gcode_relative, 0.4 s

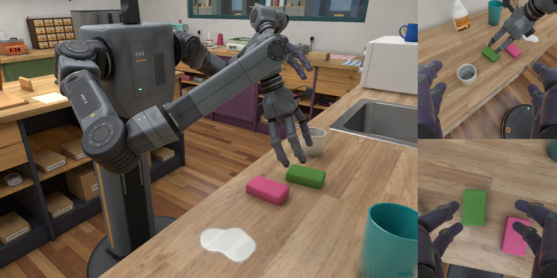R 664 30 1018, 44 7 -90, 23 -97 4, 95, tips 22 -57 176, 22 57 176, -22 57 176, -22 -57 176. L 496 251 1171, 60 -50 -62, -62 -78 2, 151, tips 22 88 176, 22 -88 176, -22 -88 176, -22 88 176. Camera 931 -684 1381, -57 71 -41, 78 62 -1

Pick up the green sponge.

T1 G91 G1 X11.4 Y34.8 Z-13.6 A0.9 B2.8 C-3.7 S95.0
